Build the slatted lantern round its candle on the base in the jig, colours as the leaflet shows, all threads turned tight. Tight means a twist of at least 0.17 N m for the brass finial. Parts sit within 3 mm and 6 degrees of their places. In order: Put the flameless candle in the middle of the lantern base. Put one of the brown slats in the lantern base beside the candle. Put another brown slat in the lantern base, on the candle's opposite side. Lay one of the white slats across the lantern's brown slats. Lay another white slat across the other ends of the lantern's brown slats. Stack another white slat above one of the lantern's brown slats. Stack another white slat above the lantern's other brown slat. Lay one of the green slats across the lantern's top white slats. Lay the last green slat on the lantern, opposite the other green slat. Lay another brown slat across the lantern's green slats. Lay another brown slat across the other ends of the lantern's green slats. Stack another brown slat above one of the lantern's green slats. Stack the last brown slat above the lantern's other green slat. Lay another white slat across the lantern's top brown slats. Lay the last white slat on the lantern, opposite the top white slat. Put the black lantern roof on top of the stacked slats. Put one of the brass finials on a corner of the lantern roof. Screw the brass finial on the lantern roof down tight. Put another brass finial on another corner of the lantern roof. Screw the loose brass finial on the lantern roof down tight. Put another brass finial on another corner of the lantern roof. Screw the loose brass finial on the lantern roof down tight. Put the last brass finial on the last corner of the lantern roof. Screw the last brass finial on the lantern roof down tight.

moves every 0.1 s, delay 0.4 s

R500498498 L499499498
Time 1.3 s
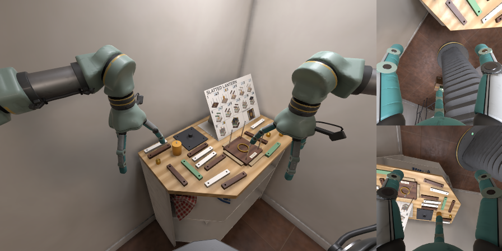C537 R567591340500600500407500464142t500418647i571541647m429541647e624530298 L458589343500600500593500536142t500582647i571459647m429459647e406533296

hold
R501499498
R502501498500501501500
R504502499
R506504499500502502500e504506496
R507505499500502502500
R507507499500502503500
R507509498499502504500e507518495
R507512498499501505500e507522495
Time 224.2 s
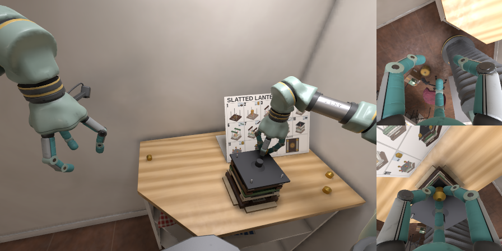C537 R571613364500600500531500405018t500483645i515509646m485508646e619558313 L434572322500600500593500536064t500540647i535480647m465480647e383522274

R500498499500564500500
R501498499501564500500
R501498499501564500500
R500498499500564499500e498501503
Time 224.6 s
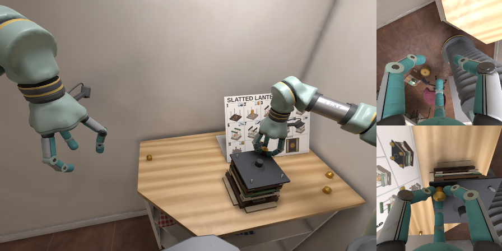C537 R571613364500600500452500412018t500483645i515509646m485508646e619559312 L434572322500600500593500536064t500540647i535480647m465480647e383522274

R500498498500564500500
R500498498500564500500
R500498498500564500500
R500497498500564500500
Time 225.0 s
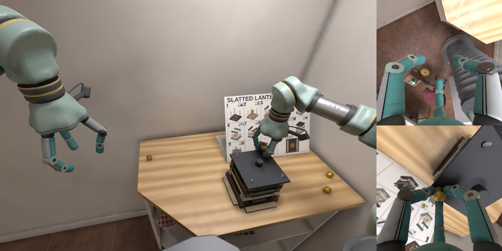C537 R571613364500600500403500476018t500483645i515509646m485508646e619561312 L434572322500600500593500536064t500540647i535480647m465480647e383522274

R500497498500561500500
R499498498500542500500
hold
R499497498500505500500
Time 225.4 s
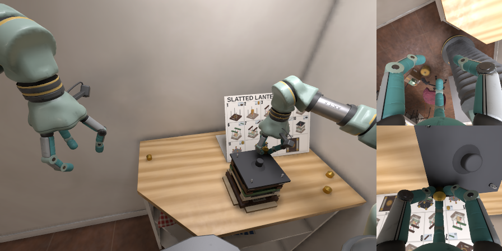C537 R571612364500600500416500554018t500483645i515509646m485508646e618561312 L434571322500600500593500536064t500540647i535480647m465480647e383522274

Rt500513494i484490491
hold
R499498498500499500500t500510495i488492493m512491493
R499498498500494500500t500503498i496497498m504497498
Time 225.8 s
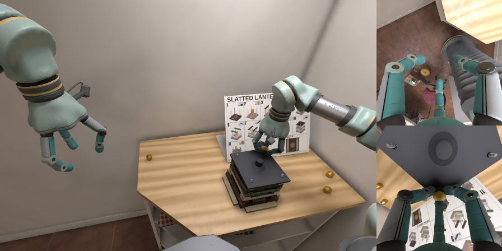C537 R571613364500600500450500587018t500483645i515509646m485508646e618563312 L434571322500600500593500536064t500540647i535480647m465480647e383522274

R499498498500485500500t500499500i501501500m500501500
R500498498500467500500t500498500i502501500m498501500
R500498498500449500500t500497500i503501500m498502500
R500498499501438500500
R500498499501434500500i502501500
